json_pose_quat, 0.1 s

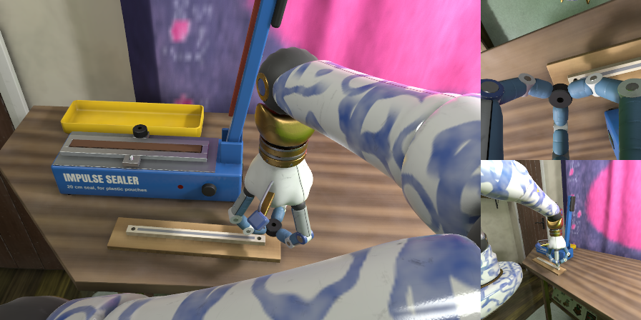R 368 -153 52, -1 -1 -100, 64 77 -1, 20, tips 0 -18 132, 16 8 131, -15 8 131. Base. Camera -34 -162 527, 75 12 -65, 18 -98 3
{"arm": {"position": [0.368, -0.153, 0.052], "rotation": [0.002, -0.342, -0.940, 0.005], "gripper": 0.020, "thumb": [0.000, -0.018, 0.132], "index": [0.016, 0.008, 0.131], "middle": [-0.015, 0.008, 0.131]}, "base": [0.000, 0.000, 0.000]}

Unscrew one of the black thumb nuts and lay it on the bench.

{"arm": {"position": [0.375, -0.179, 0.047], "rotation": [-0.001, -0.560, -0.829, 0.006], "gripper": 0.005, "thumb": [0.000, -0.013, 0.129], "index": [0.010, 0.003, 0.127], "middle": [-0.008, 0.005, 0.126]}}
